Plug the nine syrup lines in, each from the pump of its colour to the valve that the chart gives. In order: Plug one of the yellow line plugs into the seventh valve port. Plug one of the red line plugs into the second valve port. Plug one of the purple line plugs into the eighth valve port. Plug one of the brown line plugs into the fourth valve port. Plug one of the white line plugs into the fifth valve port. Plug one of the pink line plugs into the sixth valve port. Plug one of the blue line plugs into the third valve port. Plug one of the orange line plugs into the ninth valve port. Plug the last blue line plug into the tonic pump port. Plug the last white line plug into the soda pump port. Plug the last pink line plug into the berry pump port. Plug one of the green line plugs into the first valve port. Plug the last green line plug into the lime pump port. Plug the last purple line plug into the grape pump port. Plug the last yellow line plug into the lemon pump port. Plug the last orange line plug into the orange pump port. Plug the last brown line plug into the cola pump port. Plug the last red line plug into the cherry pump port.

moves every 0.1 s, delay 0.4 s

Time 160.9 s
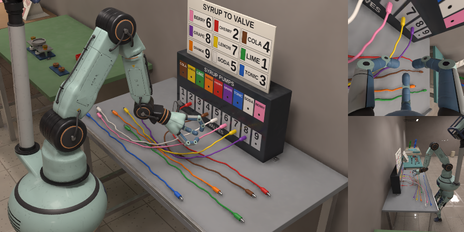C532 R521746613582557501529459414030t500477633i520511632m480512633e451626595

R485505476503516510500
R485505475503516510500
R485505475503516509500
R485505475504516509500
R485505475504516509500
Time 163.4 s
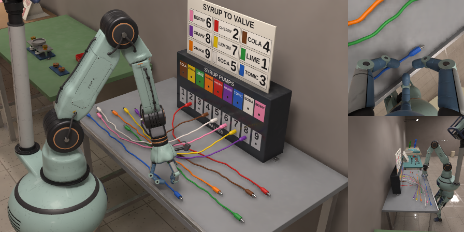C532 R494767569522593469458481412029t500478633i519511633m480511633e458625581

R501505499t500504500i496497500m504497500
R500504499t500504500i496498500m505497500
R500504499t500504500i495498500m504497500
R500504500t500504500i495498500m505497500
R500503500t500505500i495497500m505497500
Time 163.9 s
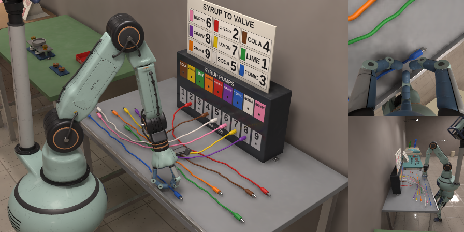C532 R495771568523593470460481410014t500485633i513507633m487507633e462628581

Rt500505500i496497500m505497500
Rt500505500i496497500
Rt500501499i498499498m502499498
Rt500503497i495497496m505497496
R500501500t500504497i494497496m507497496
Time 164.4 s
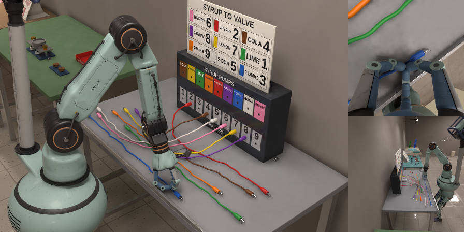C532 R495773567523593470460481410000t500491633i507504633m493504634e464630582

R500502500m507497496
R500504500m506497496
R500504500
R500504500
R500505500
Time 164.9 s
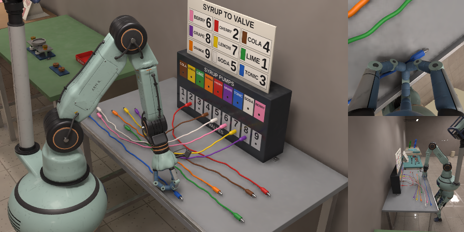C532 R495773567523593470460481410000t500492633i506504634m494503634e464630582

R500500500
hold
hold
hold
hold
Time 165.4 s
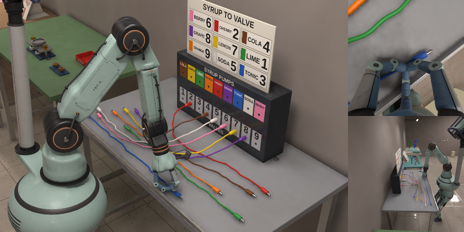C532 R495774567522593470460481410000t500493632i506504633m494503634e465631582

hold
R501500499
R506501496500498500500
R513501491500496500500
R517501489500495500500
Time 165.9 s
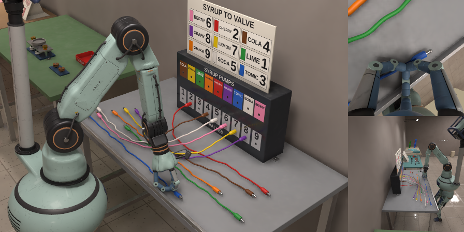C532 R495774567523593470460481410000t500493633i506504633m494503634e465631582

R518501489500495499500
R518501489500495499500
R518501489500495500500
R518501489500495500500
R518501488500495499500
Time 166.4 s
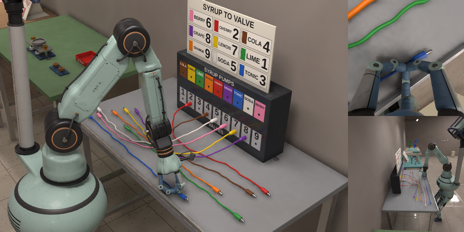C532 R502774563525593472466481408000t500493632i506504633m494503634e467631579

R518501488500495499500
R517501490500496500500
R512501493500497500500
hold
hold
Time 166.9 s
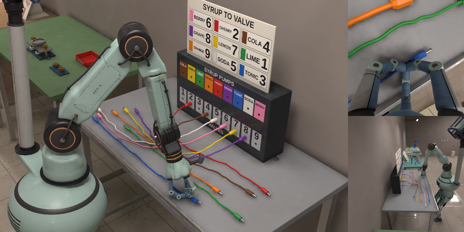C532 R511775558528593475475482405000t500493632i506504633m494503634e470633573

hold
hold
R501495500t500502499i496498497m505498497
R501489500t500496500i503501498m498501498
R501484500t500488501i510506499m490506499
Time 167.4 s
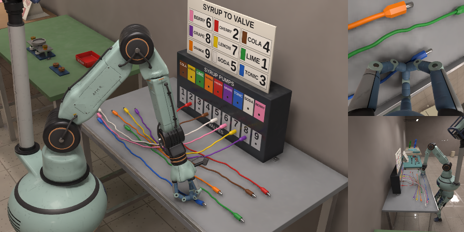C532 R514775556528593476478482404000t500493632i506504633m494503634e471633571

R501481500499501499500t500486500i513507499m487508499
R500479501497504496500t500489500
R500480501494508494500
R502485501492510493500
R505491500491509493500
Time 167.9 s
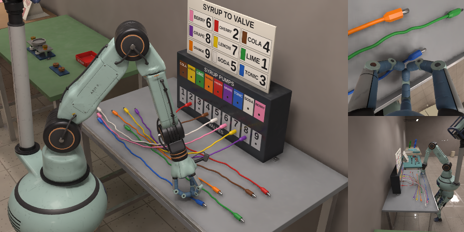C532 R514768556529592475477481405016t500483633i513508632m487507632e466629571

R505499500494506495500
R503504500496504497500
R501504500
R500502500
hold
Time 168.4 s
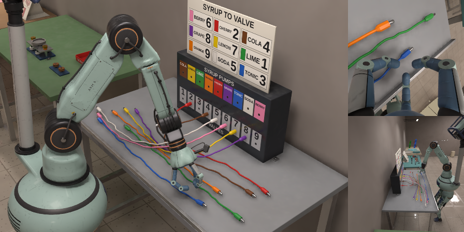C532 R516761556534585460461474412029t500477633i520511632m481511633e463627576

hold
R502505496500499500500
R505510493500498500500
R507512492500497500500
R507511492500497500500
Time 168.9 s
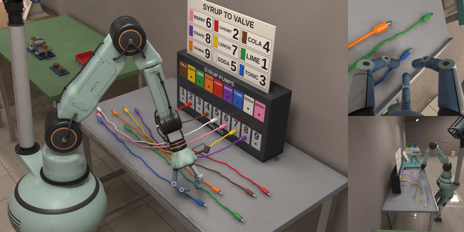C532 R516762555535584457459472413029t500477633i520511632m481511633e464628577

R506512492500497500500
R506512493500497500500
R504510494500498500500
R503509496500498500500
R502508498
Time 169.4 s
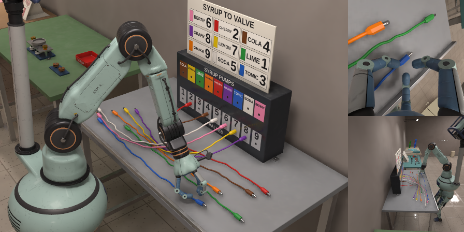C532 R519768551537584459464472411029t500477633i520511632m481511633e470633575

R501507499
R500505500
R500504500
R500503500
hold
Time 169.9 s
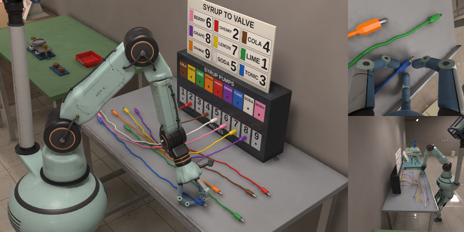C532 R521773550537584460466472410029t500477633i520511632m481511633e474637574

Rm499500500
hold
Rt500505500i496498500m503497500
R500501500
R501501501m504497500
R501501501t500503500i496498500m504498500
R501502500t500503500i500501500m504498500
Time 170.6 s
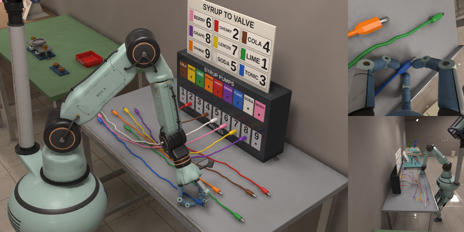C532 R521774550538584461466473410028t500478632i520511632m481512632e475637574

R500503500t500499500i499500500m500499500
Rt500500499i497498498m502498498
R500504499t500502498i494496496m504496496
Rt500502499m503497497
R500504500
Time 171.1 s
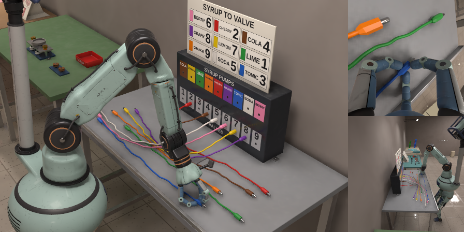C532 R521774550538584460466473410018t500484632i516510633m486509633e475638574

Rm502497499
hold
hold
R500502500t500501500i498499500m501498500
R500500500t500500499i499500500m500500499
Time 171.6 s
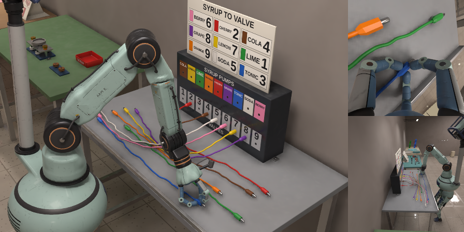C532 R521775550538584461466473410016t500484631i515508631m487509631e475638574

Rt500498500i502501500m498501500
Rt500496500i504502500m496502500
R499500501t500496500
R498499502i502501500
R498499502
R498500502t500498501
